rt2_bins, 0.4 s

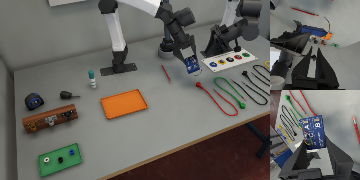R 257 11 136, 25 49 -84, -28 -79 -54, 54. L 304 62 193, -23 -79 -57, 97 -17 -16, 16. Camera 1023 -448 751, -71 17 -68, 26 97 -2

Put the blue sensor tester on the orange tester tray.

0 162 73 116 110 131 78 105 149 163 129 149 140 151 201
